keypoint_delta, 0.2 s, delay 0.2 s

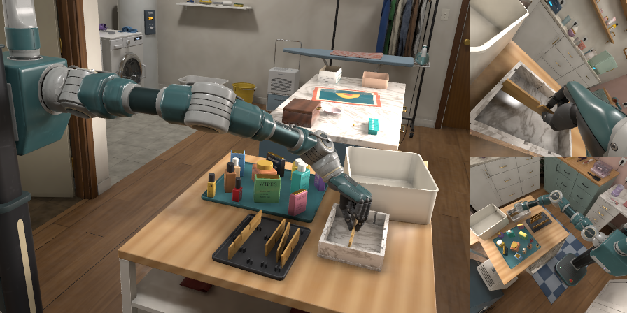R 327 566 981, 3 98 -21, 90 -12 -42, 0, tips 16 40 124, 17 54 125, 6 45 63, -10 43 55, -22 42 50. Base. Camera 618, 2 37 93, 100 -4 0

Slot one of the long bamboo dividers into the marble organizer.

R501505501498500498498500498t502509497i501490496m500499500r500499500l501500501 B500500500
